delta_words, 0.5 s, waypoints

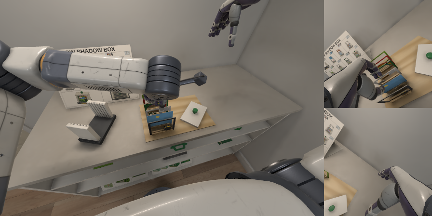R 219 126 463, 0 100 0, -26 0 96, 96, tips 15 -12 123, 21 106 124, 4 106 125, -13 107 122, -28 104 102. L -10 320 293, 0 100 0, 26 0 -97, 26, tips 15 -26 124, 24 -67 125, 7 -68 125, -10 -40 66, -21 -39 59. Base. Camera 473, 0 75 67, 100 0 0

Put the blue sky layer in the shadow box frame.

R right 0 L right 3 down 45 cw 1 close 16t500493500i500509500m500509500r500500500l501500500 B500500500
